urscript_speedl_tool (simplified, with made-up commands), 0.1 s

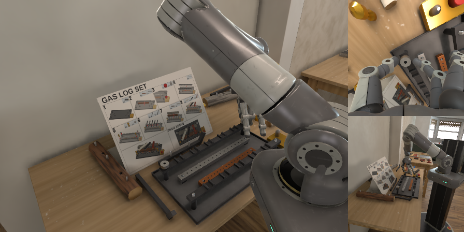R 261 554 826, 0 100 -1, 9 -1 -100, 37, tips 0 -31 176, 30 113 167, 0 29 178, -30 115 165. Base. Camera 644, -3 54 84, 100 6 0

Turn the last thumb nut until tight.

speedl(in_tool([0.000, 0.000, 0.000, 0.01, 0.02, -2.06]), a=5)
rq_move(193)
set_thumb([0.000, 0.000, 0.000])
set_index([0.000, 0.000, 0.000])
set_middle([0.000, 0.000, 0.000])
set_ring([0.000, 0.000, 0.000])
set_base([0.000, 0.000, 0.00])
